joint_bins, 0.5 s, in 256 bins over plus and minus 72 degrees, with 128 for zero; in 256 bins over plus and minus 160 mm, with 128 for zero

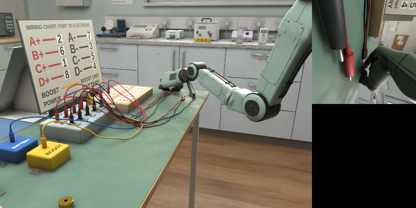R joints 38 13 95 1 -43 -67, 606 -436 726, 17 -81 -55, 98 18 4, 0, tips 22 44 128, 25 69 130, 8 52 88, -13 48 78. Torso joints 463. Base. Camera 235 881 1084, 31 -90 -30, -94 -33 1

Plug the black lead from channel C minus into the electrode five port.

128 128 128 128 128 128 0 129 132 125 129 124 125 128 128 124 128 129 124 128 128 128 128
